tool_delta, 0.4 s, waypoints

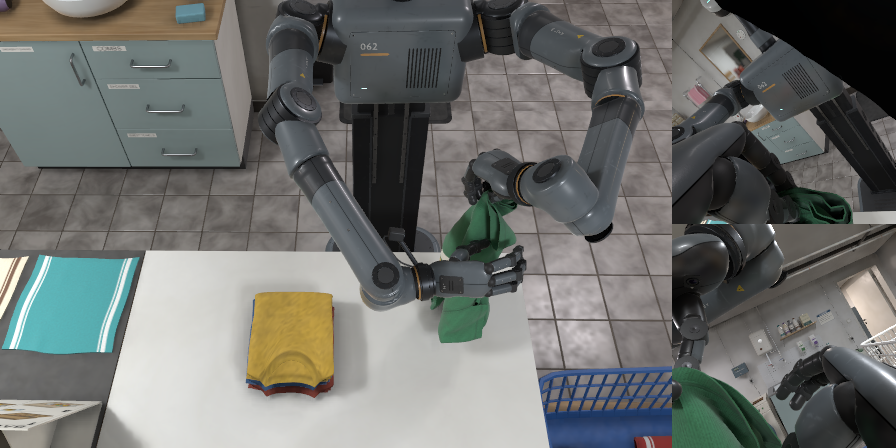R 258 932 643, 71 24 66, 69 -36 -62, 52, tips 17 12 124, 27 80 125, 6 81 124, -16 81 121. L 234 857 710, -11 98 17, 47 20 -86, 0, tips 16 -37 124, 24 -53 126, 6 -53 125, -13 -48 121. Base. Camera 1284, -2 80 60, 100 3 0

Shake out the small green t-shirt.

R500500500t500500500i500500500m500500500r500501500 L500500500t507458478i498525487m500513492r500500500 B500500500
